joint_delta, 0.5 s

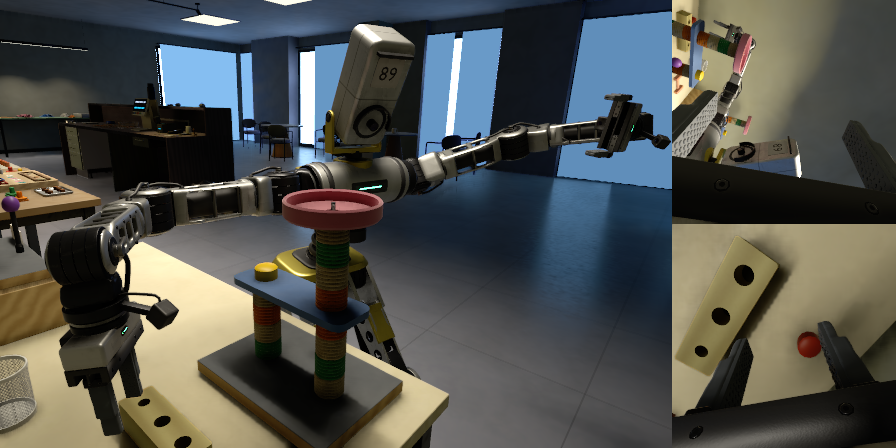R joints 97 87 -93 65 -86 93 -81, 354 -630 151, 6 8 -100, 86 -51 1, 58. L joints -55 129 51 38 26 108 -161, 480 343 499, -1 -100 2, 14 2 99, 110. Torso joints 280. Base. Camera 873 -683 533, -77 58 -28, 60 80 2

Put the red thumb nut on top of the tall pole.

R449422350293583366309500 L500500500501499500500500 B500500500
